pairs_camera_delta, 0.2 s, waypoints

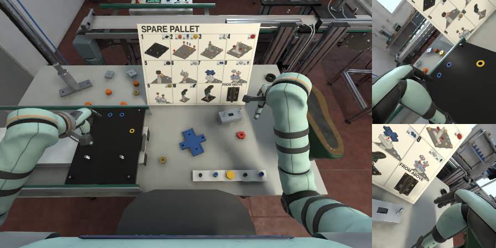R 251 -66 571, 0 49 87, 34 -82 46, 81, tips 13 -10 103, 18 89 104, 3 90 105. L -293 14 533, 0 49 87, 0 87 -49, 60, tips 13 10 103, 13 -88 104, 5 -37 64. Base. Head 0 54. Camera 586, 0 -49 -87

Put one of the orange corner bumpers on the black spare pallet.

R: position x=+0 y=+0 z=+0 | L: position x=-4 y=-6 z=-1 rotation rx=+0.0 ry=+0.4 rz=+0.6 grip=-2 thumb thumb_x=+0 thumb_y=-2 thumb_z=+1 index index_x=+0 index_y=+2 index_z=+0 middle middle_x=+0 middle_y=+0 middle_z=-1 | base forward=+0 left=+0 turn_left=+0.0
